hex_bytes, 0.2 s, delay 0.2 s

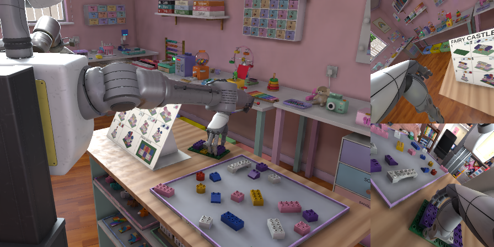R 141 608 1291, 0 100 0, -59 0 -81, 63, tips 12 9 134, 26 88 135, 7 88 135, -11 46 61. L -463 319 1332, 0 100 0, -10 0 -99, 104, tips 9 10 133, 25 -112 135, 6 -113 135, -11 -113 131. Base. Camera 634, 0 36 93, 100 0 0

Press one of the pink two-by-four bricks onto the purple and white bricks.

80A80476080080080027F7FB7D98047FA83F8017FF8538008017F482A800800800800800800000800800800800800800800800800800800800800800800
